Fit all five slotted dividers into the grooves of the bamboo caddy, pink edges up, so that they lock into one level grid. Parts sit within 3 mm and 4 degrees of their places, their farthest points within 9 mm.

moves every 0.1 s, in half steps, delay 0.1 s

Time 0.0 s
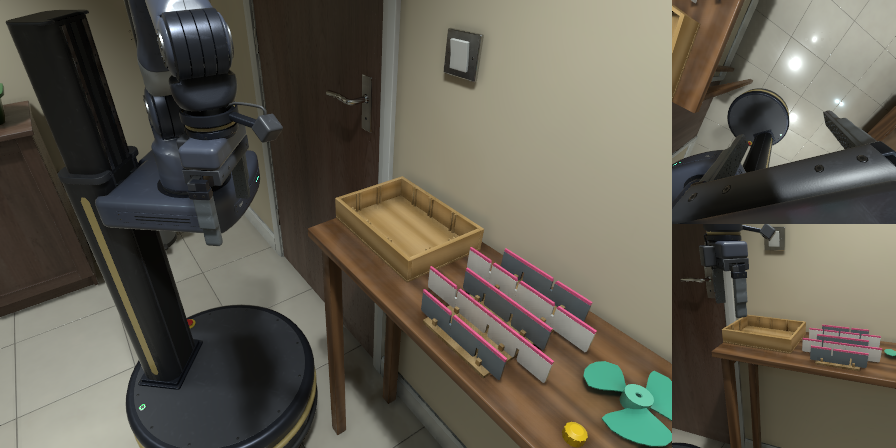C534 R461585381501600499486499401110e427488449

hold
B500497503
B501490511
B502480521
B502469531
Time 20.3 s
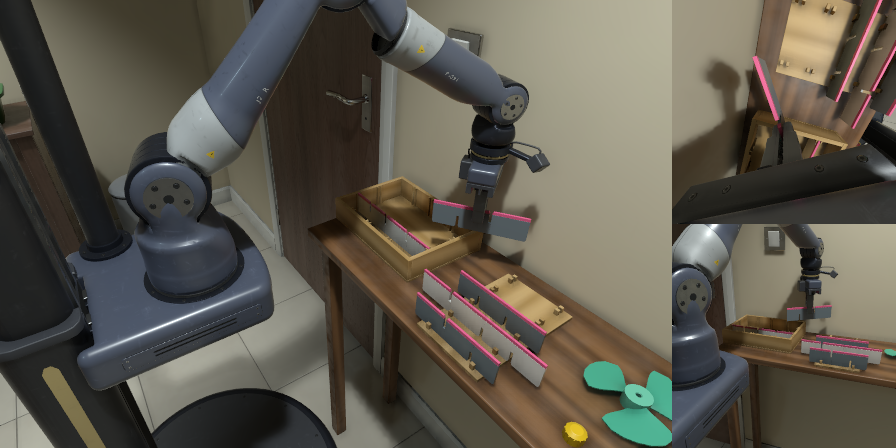C534 R561619432501600500465501406003e497509412

R430498578500452500500
R429498576500452500500
R429498576500450500500
R431498575503452501500
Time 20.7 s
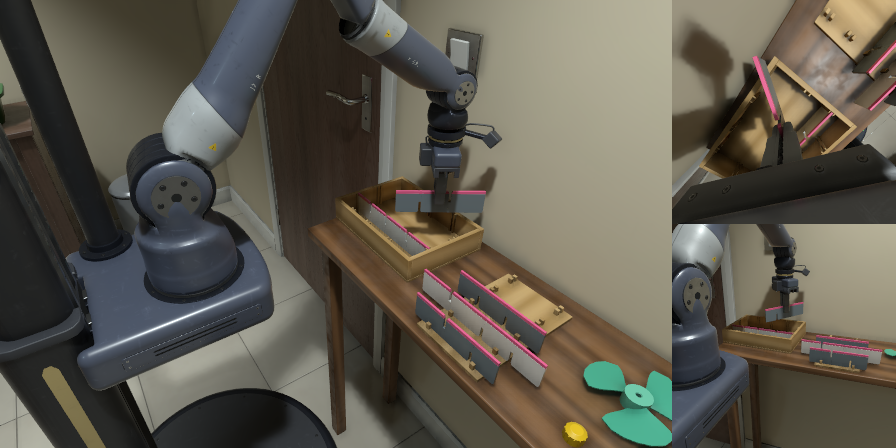C534 R546619450501600500502500400003e488505420

R429502576501452502500
R431504575500452500500
R435508571500456500500
R444514560501462502500
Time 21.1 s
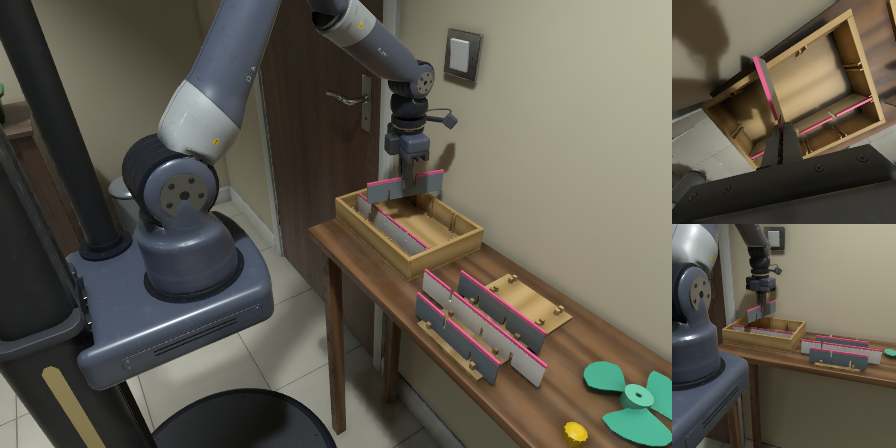C534 R531620467501600500537500407003e482504428

R460514542501472502500
R475508527503482501500
R487502510
R496500502500498500500
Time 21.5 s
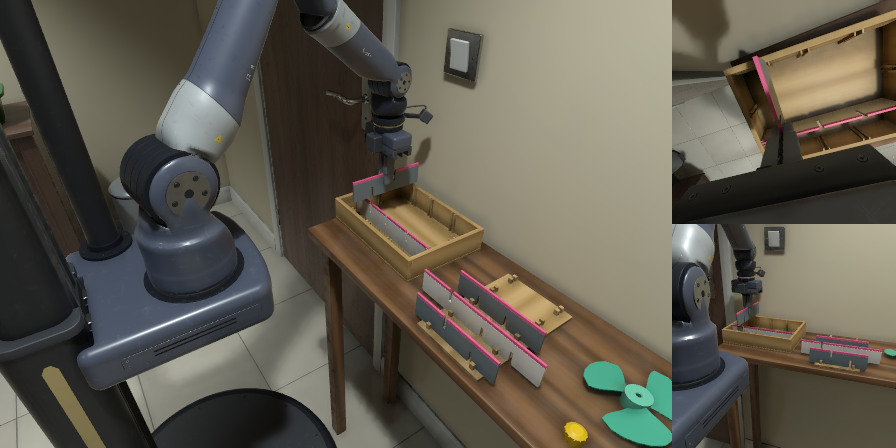C534 R524623474500600501551501414003e480505432

hold
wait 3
R500498496
R502498495
hold
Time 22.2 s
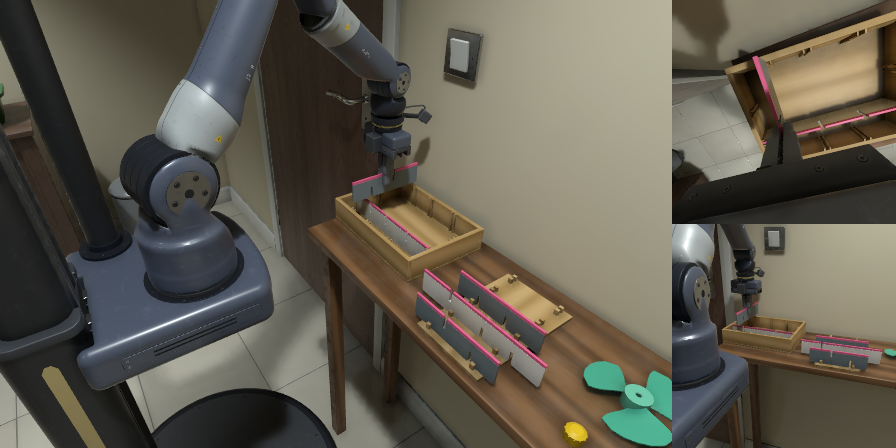C534 R525623473500600501551500414003e480505432

hold
hold
R497508499
R497518499
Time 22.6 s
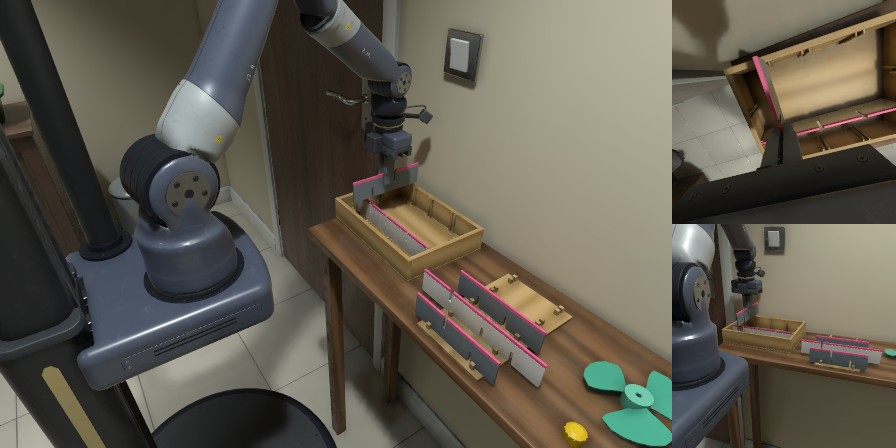C534 R525623473500600501551500414003e480505432

R499518498
R499514498
R499514498
R499516498
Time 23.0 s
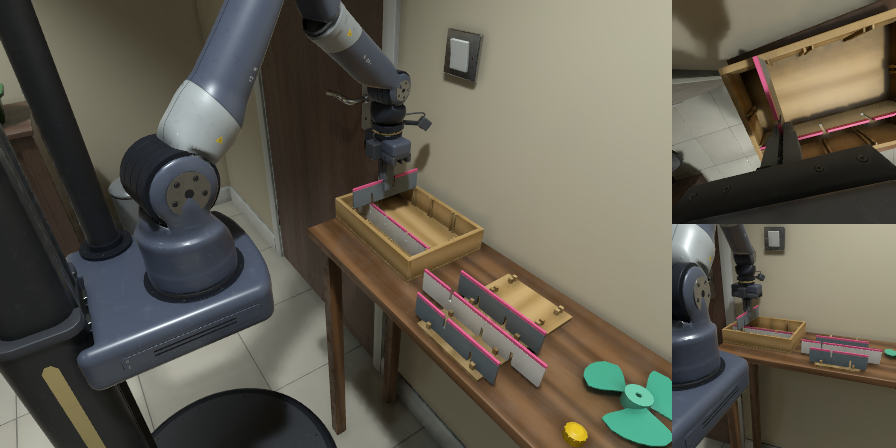C534 R525627473500600501551500414003e482507434

R499520498
R499526498
R499530498
R499532498
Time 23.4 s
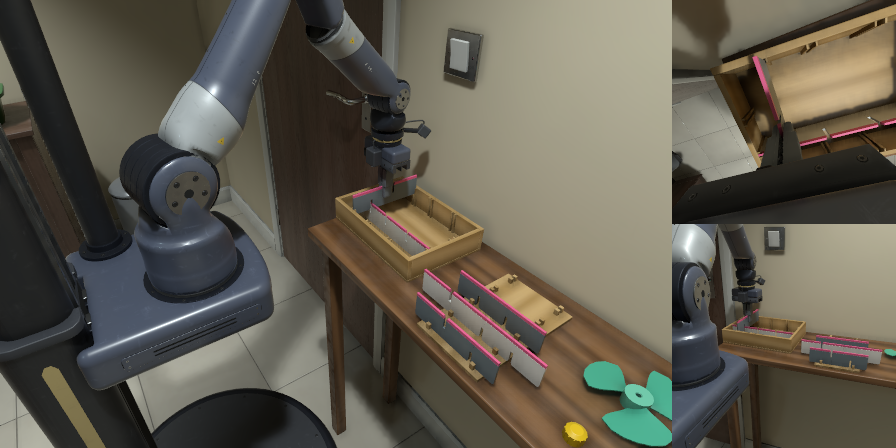C534 R525632473500600500551500414003e484510436

R499530498
R499530498
R499528498
R499524498
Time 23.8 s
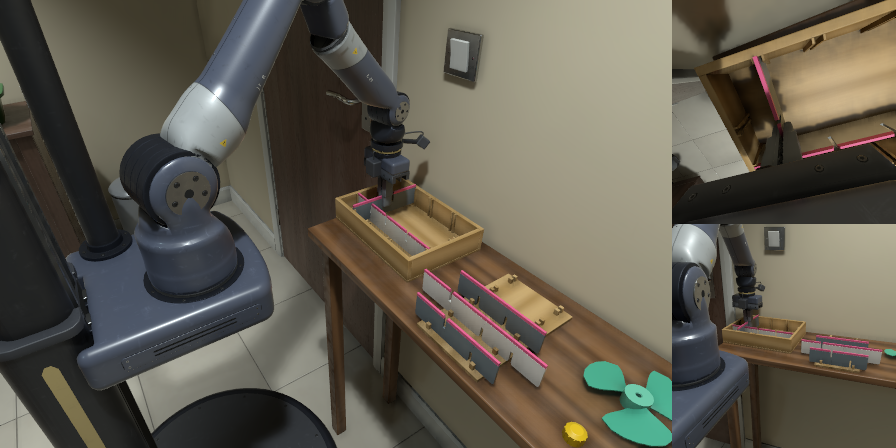C534 R525639473500600500551500414003e487513438

R499514498
hold
hold
R499504498502500499521
R499500498
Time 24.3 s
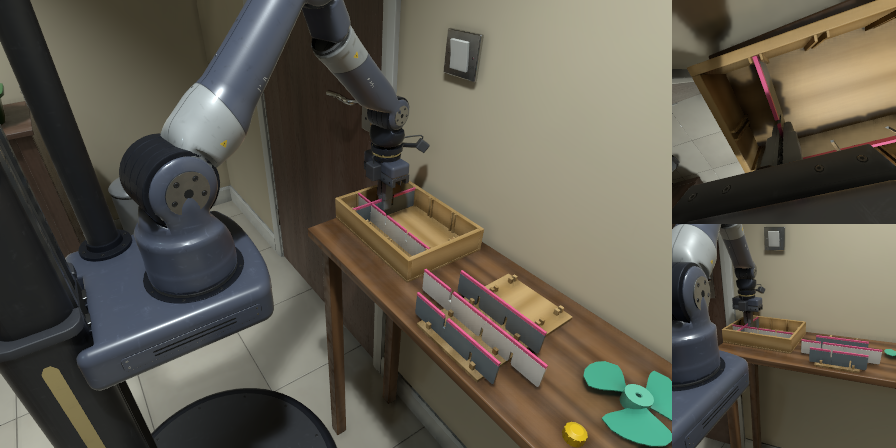C534 R525639473500600501551500414004e487514438

hold
hold
hold
hold
hold
